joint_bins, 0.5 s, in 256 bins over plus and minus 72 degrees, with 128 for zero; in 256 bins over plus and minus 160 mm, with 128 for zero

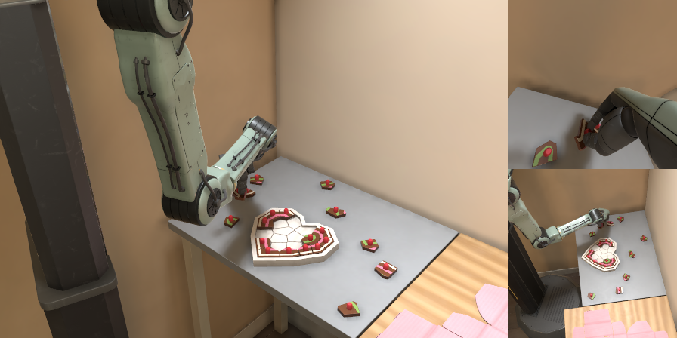R joints -41 3 89 28 -67 -49, 373 391 881, 0 1 -100, 8 100 1, 0, tips 20 43 148, 22 71 150, 8 53 77, -13 51 68. Torso joints 823. Camera -115 -803 1719, 35 78 -52, 90 -43 -4

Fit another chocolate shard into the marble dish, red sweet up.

128 116 142 97 143 186 0 128 128 128 128 128 128 128 128 128 128 128 128 128
